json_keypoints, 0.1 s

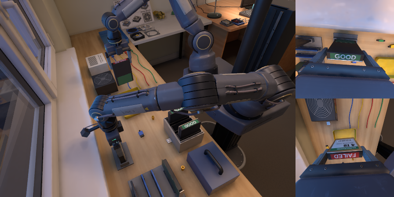R 474 -334 268, 0 0 -100, -100 -4 0, 101. L 632 37 131, 0 0 -100, 0 -100 0, 110. Base. Camera 603 446 751, -22 -67 -71, -91 40 -9
{"right": {"points": [474.1, -333.5, 387.7, 534.1, -331.0, 267.5, 413.3, -336.1, 267.9]}, "left": {"points": [632.3, 36.6, 251.5, 631.8, -28.2, 131.5, 632.3, 101.4, 131.5]}, "base": [0.0, 0.0, 0.000]}

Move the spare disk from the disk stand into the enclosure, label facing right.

{"right": {"points": [474.1, -333.5, 389.5, 529.1, -331.2, 269.4, 418.4, -336.0, 269.7]}, "left": {"points": [632.3, 36.5, 251.5, 631.8, -8.3, 131.5, 632.2, 81.3, 131.5]}, "base": [-0.1, 0.0, 0.000]}
